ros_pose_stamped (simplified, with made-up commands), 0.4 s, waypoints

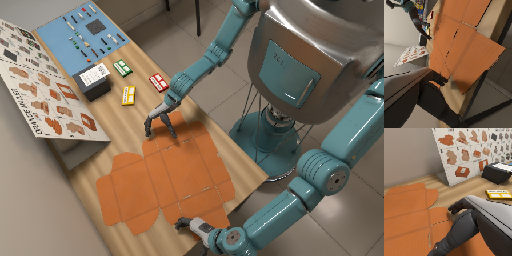R 558 -190 44, 37 52 -77, 59 -77 -24, 96, tips 15 -12 123, 21 106 124, 4 106 125. L 704 177 32, 57 4 -82, 5 100 7, 96, tips 15 12 123, 21 -106 124, 4 -106 125. Base. Camera 678 225 892, -24 -38 -89, -77 63 -6
right_pose: {position: {x: 0.5575, y: -0.1896, z: 0.0443}, orientation: {x: -0.903, y: -0.265, z: -0.266, w: 0.209}}
right_gripper: {position: 0.0960}
right_thumb: {thumb_x: 0.0150, thumb_y: -0.0120, thumb_z: 0.1231}
right_index: {index_x: 0.0212, index_y: 0.1056, index_z: 0.1243}
right_middle: {middle_x: 0.0040, middle_y: 0.1063, middle_z: 0.1253}
left_pose: {position: {x: 0.7042, y: 0.1773, z: 0.0315}, orientation: {x: 0.033, y: 0.954, z: 0.029, w: 0.296}}
left_gripper: {position: 0.0960}
left_thumb: {thumb_x: 0.0152, thumb_y: 0.0120, thumb_z: 0.1231}
left_index: {index_x: 0.0212, index_y: -0.1057, index_z: 0.1242}
left_middle: {middle_x: 0.0041, middle_y: -0.1062, middle_z: 0.1253}
base: {forward: 0.0000, left: 0.0000, turn_left: 0.000}

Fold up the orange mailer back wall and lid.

right_pose: {position: {x: 0.5575, y: -0.1896, z: 0.0443}, orientation: {x: -0.903, y: -0.265, z: -0.267, w: 0.208}}
left_pose: {position: {x: 0.7034, y: 0.1776, z: 0.0303}, orientation: {x: 0.033, y: 0.954, z: 0.029, w: 0.296}}
base: {forward: 0.0002, left: -0.0002, turn_left: 0.000}
